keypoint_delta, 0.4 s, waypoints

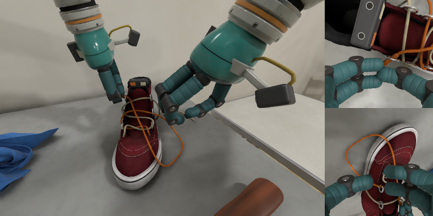R 31 136 203, -42 89 19, -82 -29 -49, 12, tips 0 -15 129, 12 14 131, -12 14 130. L -104 148 303, 14 97 20, 32 15 -93, 0, tips 0 6 129, 12 -3 130, -12 -3 130. Base. Head -12 30. Camera 1059, 0 50 86, 100 0 0

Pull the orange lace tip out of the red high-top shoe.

R437541482530500527519507526t500498500i500502500m500502500 L500500500t500499499i500503499m500501499 B500500500
